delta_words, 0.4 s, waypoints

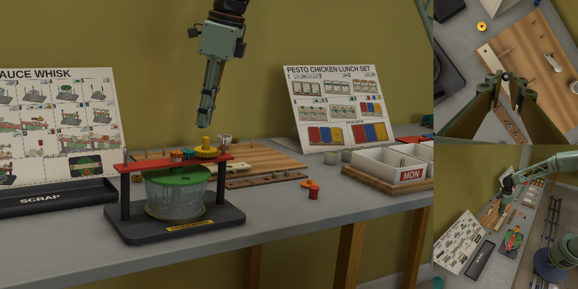R -16 276 1207, -16 98 7, 22 -3 98, 17. Base. Camera 1303, 2 28 96, 100 -6 0

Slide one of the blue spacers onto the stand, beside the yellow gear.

R right 32 up 46 near 135 tipnear 2 ccw 27 tipright 1 close 17 B500500500
